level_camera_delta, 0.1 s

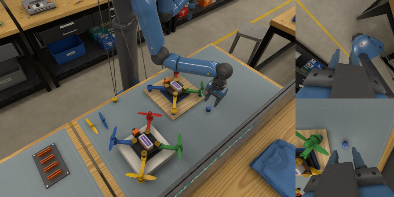R 342 840 646, 0 100 0, 73 0 -68, 46. L 327 810 1458, 0 100 0, -20 0 -98, 33. Base. Camera 1720, 0 78 62, 100 0 0

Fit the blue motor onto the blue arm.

R500522500499501499500 L500500500 B500500500
